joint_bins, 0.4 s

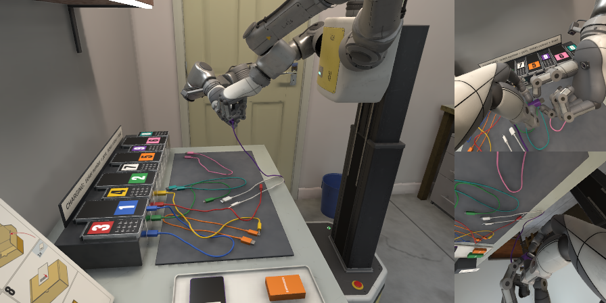R joints 63 10 -55 66 -66 74 -34, 495 260 209, -26 97 -2, -55 -17 -82, 7, tips 17 34 122, 19 68 124, 7 47 80, -11 44 71. L joints 117 88 -125 134 -126 45 -76, 492 274 208, 6 -26 -96, -97 -24 0, 1, tips 18 -39 122, 19 -63 124, 7 -49 68, -11 -46 61. Torso joints 770. Base. Camera 516 1117 487, -1 -91 -41, -100 1 0

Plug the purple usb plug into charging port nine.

128 128 128 128 128 128 128 0 129 132 128 129 123 128 128 128 128 128 128 128 128 128 128 128 128 128 128 0 128 128 128 128 128 128 128 128 128 128 128 128 128 128 128 128
